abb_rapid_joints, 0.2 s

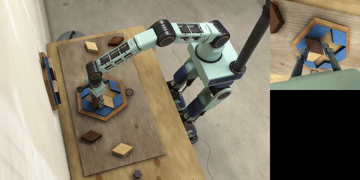R joints -11 59 -9 63 9 59 -24, 671 71 75, 1 -1 -100, 43 -90 1, 54. Torso joints 395. Base. Camera 753 865 1509, -18 -48 -86, -96 27 5
MoveAbsJ [-11.1,59.0,-9.0,62.6,8.6,58.5,-23.7], vmax, fine, tool0;
g_MoveTo 53.6;
Set_torso [394.7];
Set_base [0.0,0.0,0.0];

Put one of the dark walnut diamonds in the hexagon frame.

MoveAbsJ [-11.2,59.7,-8.9,62.4,8.7,57.9,-23.5], vmax, fine, tool0;
g_MoveTo 44.0;
Set_base [-0.2,0.3,0.0];
